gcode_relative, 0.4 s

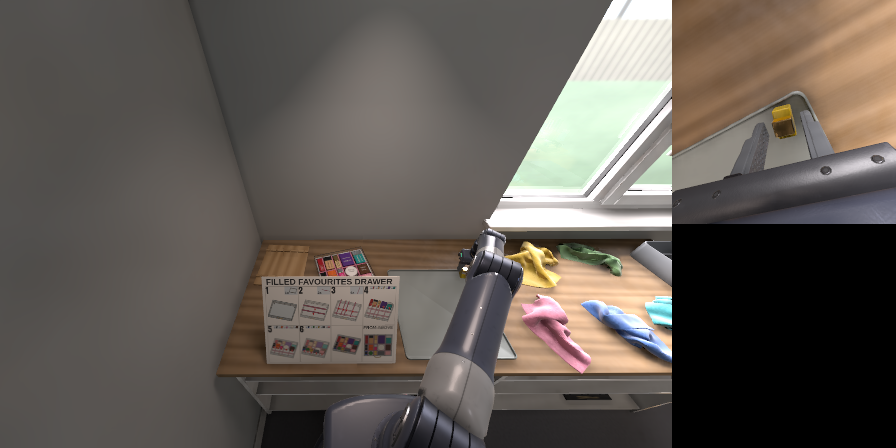R 642 -420 48, 20 -5 -98, -21 -98 0, 40. Base. Camera 27 151 825, 77 -1 -64, -1 -100 0

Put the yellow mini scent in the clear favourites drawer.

G91 G1 X0.6 Y-0.2 Z-0.6 A0.1 B0.2 C0.0 S0.0
